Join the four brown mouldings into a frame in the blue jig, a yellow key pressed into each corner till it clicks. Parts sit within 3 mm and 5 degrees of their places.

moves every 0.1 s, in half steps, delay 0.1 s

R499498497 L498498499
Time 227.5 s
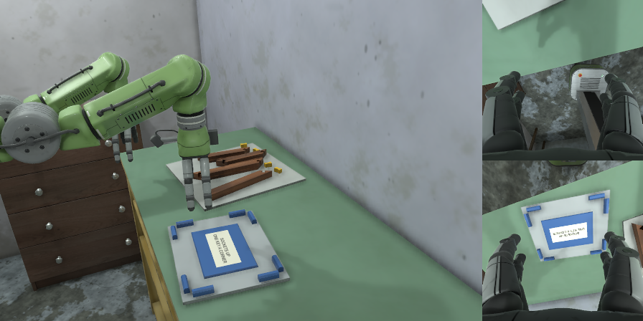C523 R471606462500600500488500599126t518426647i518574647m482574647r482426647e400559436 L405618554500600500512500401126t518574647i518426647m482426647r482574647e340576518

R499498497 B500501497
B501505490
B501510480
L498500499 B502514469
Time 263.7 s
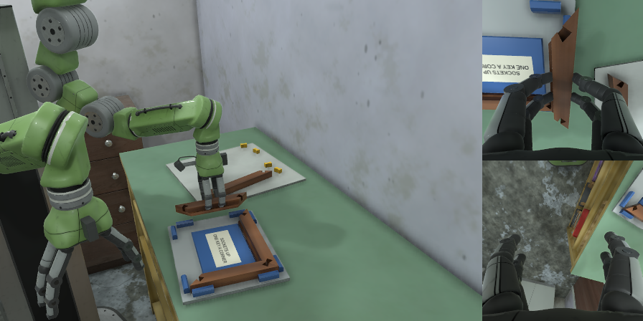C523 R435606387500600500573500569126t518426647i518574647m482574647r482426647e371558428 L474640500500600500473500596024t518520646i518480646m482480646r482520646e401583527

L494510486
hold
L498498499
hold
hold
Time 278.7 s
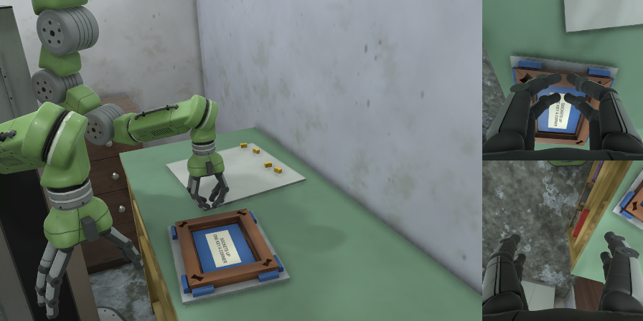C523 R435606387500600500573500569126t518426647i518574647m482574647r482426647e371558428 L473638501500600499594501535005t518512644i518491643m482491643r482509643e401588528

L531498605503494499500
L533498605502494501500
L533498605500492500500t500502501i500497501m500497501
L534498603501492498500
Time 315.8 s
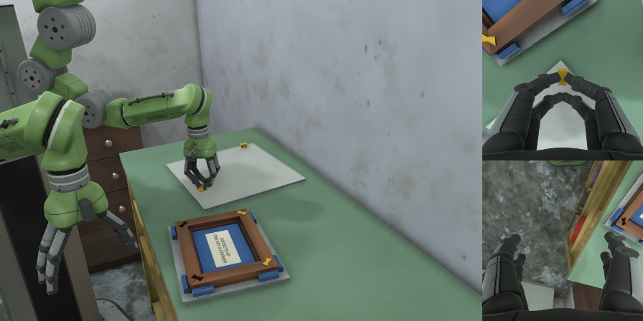C523 R430606400500600500573500569126t518426647i518574647m482574647r482426647e366557440 L466637527501600500404501527001t518508646i518491646m482496645r482505645e391581542

hold
R499500497 L506502481500504500500
L509502467500508500500
L503500446500514500500
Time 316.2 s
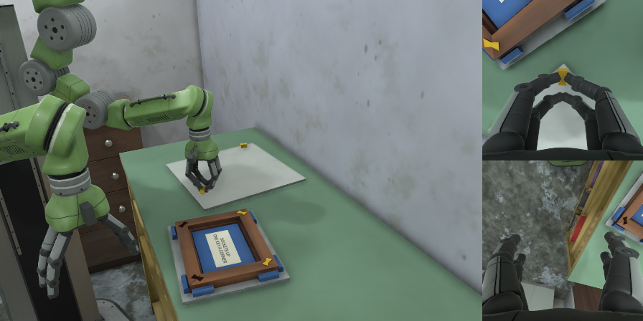C523 R430607398500600500573500569126t518426647i518574647m482574647r482426647e366557440 L468638522501600501404500530001t518508646i518491646m482496645r482505645e393581541

L494498429498518499500
L477498421498520499500
L464500423499520502500
L460508436499518502500
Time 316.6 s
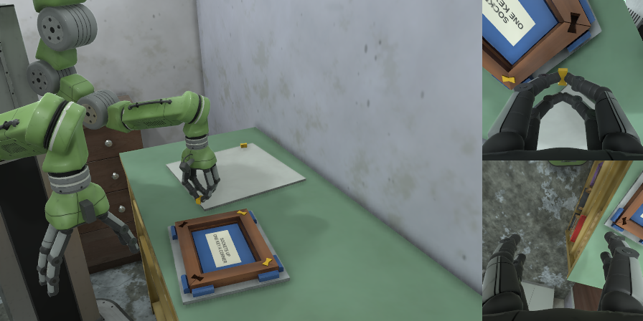C523 R430606399500600500573500569126t518426647i518574647m482574647r482426647e366557440 L466638509501600501409500541001t518508646i518491646m482496645r482505645e395581539

L465514451497514501500
L476516471498508499500
L487512483498504499500
L494506494
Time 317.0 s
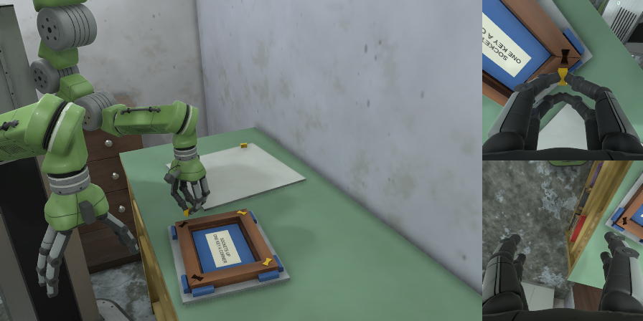C523 R430606399500600500573500569126t518426647i518574647m482574647r482426647e366557440 L460641499500600501413500549001t518508646i518491646m482496645r482505645e393581538

hold
hold
hold
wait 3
L499500504
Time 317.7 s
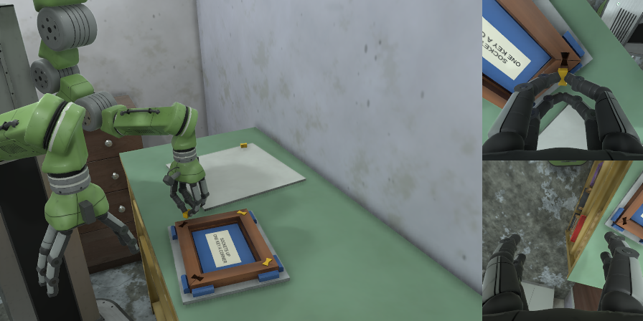C523 R430606399500600500573500569126t518426647i518574647m482574647r482426647e366557440 L459642499500600500413500549001t518508646i518491646m482496645r482505645e393582538

hold
hold
hold
L490502492
L482506484500502500500
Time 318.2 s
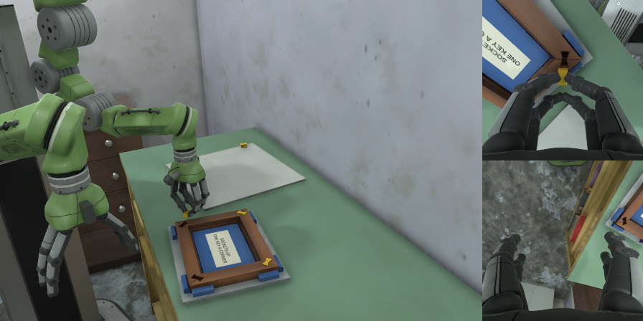C523 R430606399500600500573500569126t518426647i518574647m482574647r482426647e366557440 L460642499500600500413500549001t518508646i518491646m482496645r482505645e393582538

L481506479
L485506481
L491506489
L496506494
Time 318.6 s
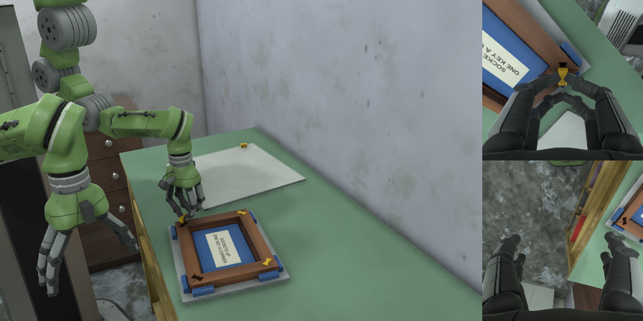C523 R430606399500600500573500569126t518426647i518574647m482574647r482426647e366557440 L456644495500600500413500550001t518508646i518491646m482496645r482505645e392582538

L498506499
L497506501
L497504501
L497504501
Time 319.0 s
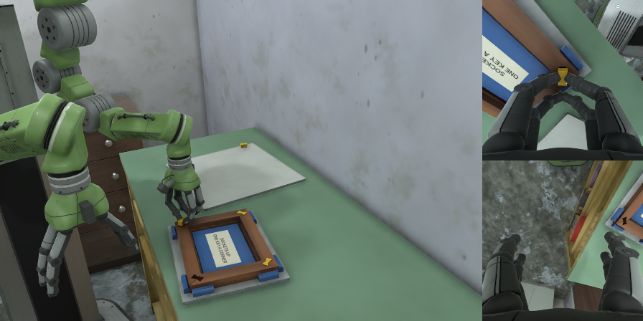C523 R430606399500600500573500569126t518426647i518574647m482574647r482426647e366557440 L456645495500600500413500550001t518508646i518491646m482496645r482505645e392582538

L497504501
L497504501
hold
L497502501
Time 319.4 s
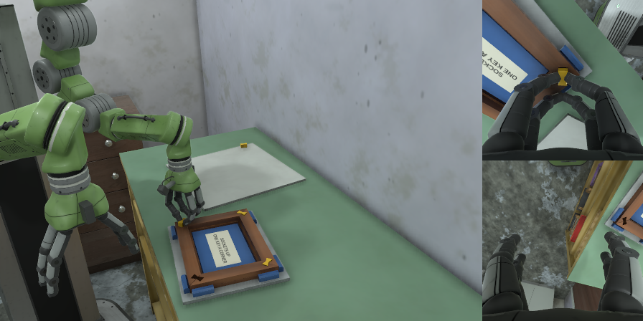C523 R430606399500600500573500569126t518426647i518574647m482574647r482426647e366557440 L456646495500600500413500550001t518508646i518491646m482496645r482505645e392583538

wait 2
L497500501t500485492i500523488m500521488r500479488
Lt500501500i500501500m500501500r500499500
L497498501i500499500m500499500r500501500
L497498501t500501500i500498500m500499500r500501500
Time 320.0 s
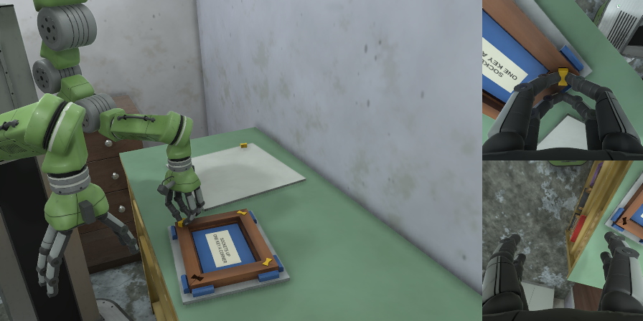C523 R430606399500600500573500569126t518426647i518574647m482574647r482426647e366557440 L456646495500600500413500550003t518510646i518491646m482495646r482506646e392583538

L497496501t500501499m500499499r500501499
L497492501t500502499i500498499m500498499r500502499
L498488499t500502500i500497500
L499486497t500499501i500502500m500501501r500500501
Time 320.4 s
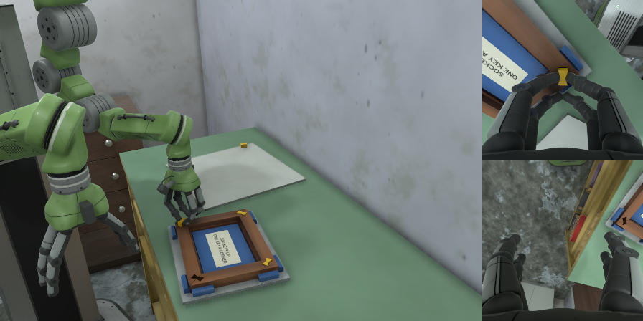C523 R430606399500600500573500569126t518426647i518574647m482574647r482426647e366557440 L456645495500600500413500550008t518512645i518488646m482493645r482509645e392582538

L499488497t500497501i500503501r500499502
L498492499m500502501r500498501
Lt500495500i500504500m500503500r500496500
L497500501t500495500i500505500r500495500
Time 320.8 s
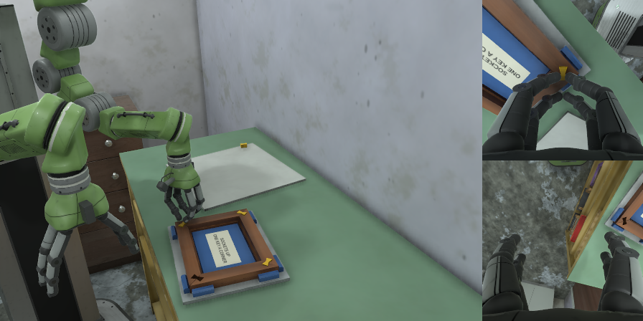C523 R430606399500600500573500569126t518426647i518574647m482574647r482426647e366557440 L456643494500600500413500550004t518510646i518490647m482493646r482508647e392582538

L497504501t500495500i500505500r500496500
L499506502t500494498i500509496m500510496r500490496
L500508500t500482490i500526485m500527485r500473484
L498512499t500487493i500519490m500520490r500480489
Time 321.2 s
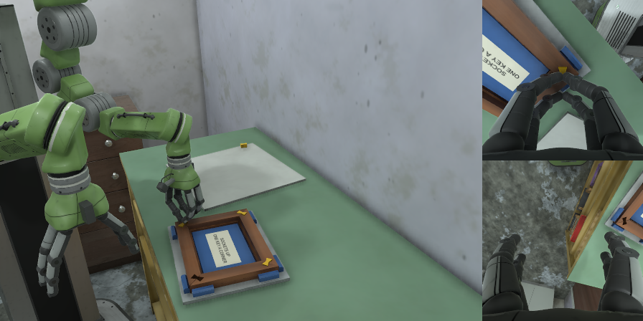C523 R430606399500600500573500569126t518426647i518574647m482574647r482426647e366557440 L456644494500600500413500550000t518506647i518493647m482494647r482506647e392582538

L497516501t500495498i500508497m500509496r500491496
L497520503t500498499i500504499m500506498r500495498
L497526503t500495498i500507497m500509496r500491496
L495530503m500510496
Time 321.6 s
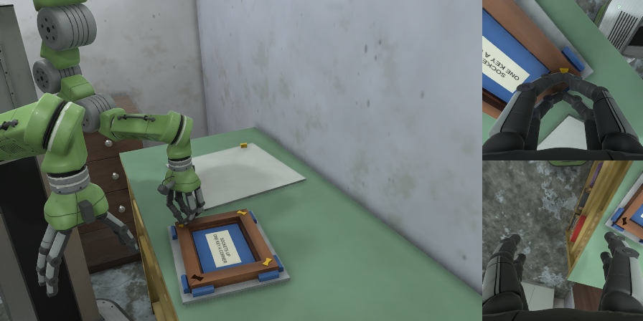C523 R430606399500600500573500569126t518426647i518574647m482574647r482426647e366557440 L457646494501600499413501550000t518507646i518496645m482495647r482507647e393583538

L495532503t500493497i500507497r500489495
L495534503t500492497i500509497m500512495r500487494
L494536504t500491497i500510497m500513495r500486494
Lt500490496i500511496m500514494r500485493
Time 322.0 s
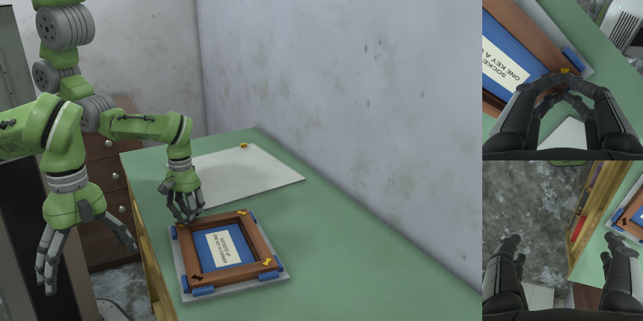C523 R429606399500600500573500569126t518426647i518574647m482574647r482426647e367557440 L457646494501600498413502550000t518507646i518496645m482496646r482507647e393583537

Lt500489496i500513495m500515493r500483492
Lt500488495i500514494m500517492r500482491
L492532504i500515493m500518491r500481490
L492522504t500486494i500516492m500519490r500480489
L494508504
L494496504t500492496i500510496m500512494r500487493
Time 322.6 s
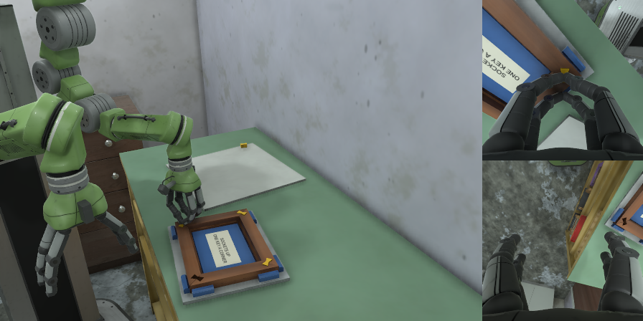C523 R430606399500600500573500569126t518426647i518574647m482574647r482426647e367557440 L457646494500600499413501550000t518507646i518496645m482496646r482506647e393583538

L496484505t500503499i500497500m500498498r500501498
L508470515503502499500t500510500i500488501m500488500r500510499
L525462527503506499500t500511501i500488501m500488501r500511500
L543466543503510499500r500509501
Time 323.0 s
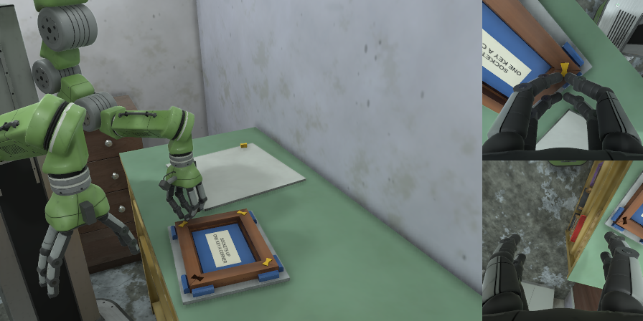C523 R430606398500600500573500569126t518426647i518574647m482574647r482426647e366557440 L458642496500600500414500551007t518512646i518489646m482490646r482511645e393582538

Re503498499 L559476557503512499500e531504495
L568488570503516497500m500498500
L570496582503518497500
L567498591505518497500
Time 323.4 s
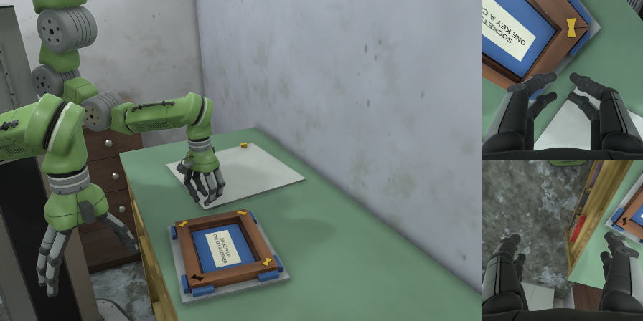C523 R430606399500600500573500569126t518426647i518574647m482574647r482426647e366557440 L471638509501600502419500559019t518518647i518483647m482483647r482517646e398582537

L560500595505518497500
L555498598504518495500
L550498598504518495500
L545498603504518495500
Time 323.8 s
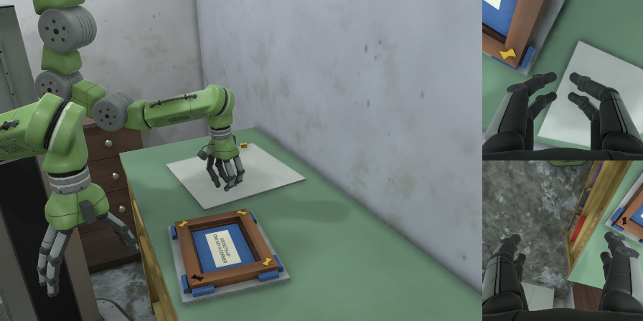C523 R430606399500600500573500569126t518426647i518574647m482574647r482426647e366556440 L484638529503600503428500569019t518518647i518483647m482483647r482517646e405583540

L540500603503518497500
L533500605503518497500
L529498606504518495500
L524498609504518495500
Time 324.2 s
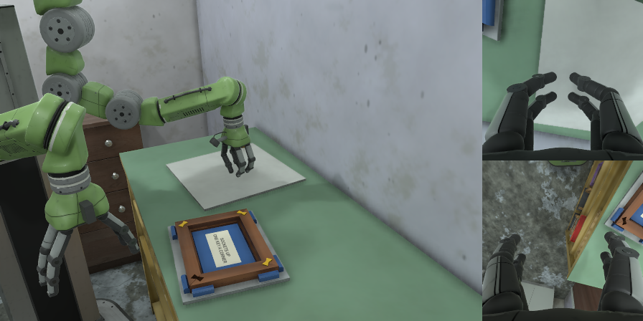C523 R430606399500600500573500569126t518426647i518574647m482574647r482426647e366556440 L493638551505600504438500578019t518518647i518483647m482483647r482517646e412583544

L521498610504518495500
L517498611504518495500
L514498612504516495500
L510500611504516495500
